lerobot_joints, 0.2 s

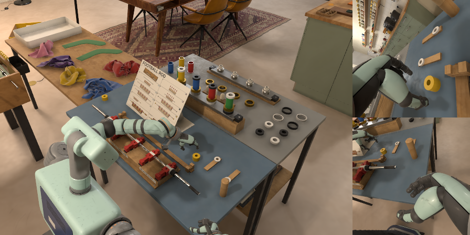R joints -17 68 40 133 135 -83 81, 329 -291 112, -22 82 -53, 91 -3 -42, 39, tips 13 13 104, 20 65 105, 6 65 105. L joints 76 39 -49 94 69 -74 37, 622 27 74, 29 3 -96, -67 72 -18, 37, tips 13 -5 104, 13 -73 105, 5 -36 63. Torso joints 187. Base. Camera -112 -648 1089, 53 56 -64, 73 -69 0
{"right_j1.pos": -16.7, "right_j2.pos": 68.3, "right_j3.pos": 40.4, "right_j4.pos": 132.8, "right_j5.pos": 134.9, "right_j6.pos": -83.4, "right_j7.pos": 81.2, "right_grip.pos": 48, "right_thumb_x.pos": 12.6, "right_thumb_y.pos": 13.5, "right_thumb_z.pos": 104.2, "right_index_x.pos": 20.2, "right_index_y.pos": 64.9, "right_index_z.pos": 105.1, "right_middle_x.pos": 6.0, "right_middle_y.pos": 64.6, "right_middle_z.pos": 105.2, "left_j1.pos": 76.2, "left_j2.pos": 39.1, "left_j3.pos": -48.8, "left_j4.pos": 94.2, "left_j5.pos": 69.3, "left_j6.pos": -74.3, "left_j7.pos": 36.8, "left_grip.pos": 46, "left_thumb_x.pos": 12.8, "left_thumb_y.pos": -4.9, "left_thumb_z.pos": 104.3, "left_index_x.pos": 12.6, "left_index_y.pos": -73.1, "left_index_z.pos": 105.2, "left_middle_x.pos": 5.3, "left_middle_y.pos": -36.5, "left_middle_z.pos": 62.5, "t1.pos": 186.8, "forward.pos": 0.0, "left.pos": 0.0, "turn_left.pos": 0.0}

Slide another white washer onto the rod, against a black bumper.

{"right_j1.pos": -16.7, "right_j2.pos": 68.2, "right_j3.pos": 40.4, "right_j4.pos": 132.8, "right_j5.pos": 134.9, "right_j6.pos": -83.4, "right_j7.pos": 81.2, "right_grip.pos": 48, "right_thumb_x.pos": 12.8, "right_thumb_y.pos": 13.5, "right_thumb_z.pos": 104.2, "right_index_x.pos": 20.1, "right_index_y.pos": 65.4, "right_index_z.pos": 105.1, "right_middle_x.pos": 5.9, "right_middle_y.pos": 64.8, "right_middle_z.pos": 105.3, "left_j1.pos": 80.2, "left_j2.pos": 32.0, "left_j3.pos": -52.5, "left_j4.pos": 84.0, "left_j5.pos": 65.1, "left_j6.pos": -71.5, "left_j7.pos": 27.5, "left_grip.pos": 47, "left_thumb_x.pos": 12.8, "left_thumb_y.pos": -4.6, "left_thumb_z.pos": 104.4, "left_index_x.pos": 12.7, "left_index_y.pos": -73.3, "left_index_z.pos": 105.2, "left_middle_x.pos": 5.3, "left_middle_y.pos": -36.5, "left_middle_z.pos": 62.8, "t1.pos": 186.8, "forward.pos": 0.0, "left.pos": 0.1, "turn_left.pos": 0.0}
